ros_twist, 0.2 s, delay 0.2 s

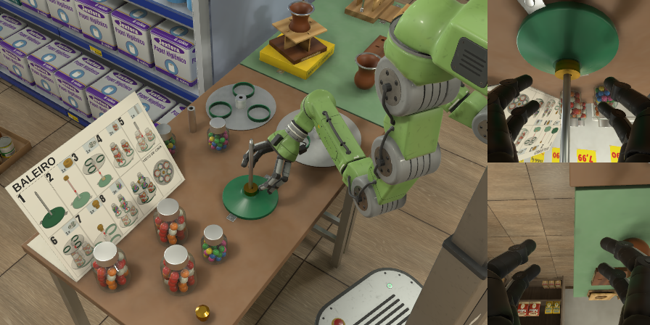R 400 -253 123, 13 -42 -90, 95 30 0, 78, tips 18 -47 146, 18 47 147, -18 47 147, -18 -47 147. L 415 288 86, 9 69 -71, -99 13 0, 87, tips 18 50 147, 18 -52 147, -18 -47 147, -18 47 146. Base. Camera -352 900 1197, 55 -40 -73, -59 -81 0

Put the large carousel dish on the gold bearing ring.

right_twist: {linear: {x: -0.002, y: 0.000, z: 0.001}, angular: {x: 0.00, y: 0.00, z: 0.00}}
right_gripper: {position: 0.078}
right_thumb: {thumb_x: 0.000, thumb_y: 0.000, thumb_z: 0.000}
right_index: {index_x: 0.000, index_y: 0.000, index_z: 0.000}
right_middle: {middle_x: 0.000, middle_y: 0.000, middle_z: 0.000}
right_ring: {ring_x: 0.000, ring_y: 0.000, ring_z: 0.000}
left_twist: {linear: {x: 0.143, y: -0.103, z: 0.083}, angular: {x: -0.14, y: 0.05, z: -0.26}}
left_gripper: {position: 0.089}
left_thumb: {thumb_x: 0.000, thumb_y: 0.000, thumb_z: 0.000}
left_index: {index_x: 0.000, index_y: 0.000, index_z: 0.000}
left_middle: {middle_x: 0.000, middle_y: 0.000, middle_z: 0.000}
left_ring: {ring_x: 0.000, ring_y: 0.000, ring_z: 0.000}
cmd_vel: {linear: {x: 0.000, y: 0.000}, angular: {z: 0.00}}
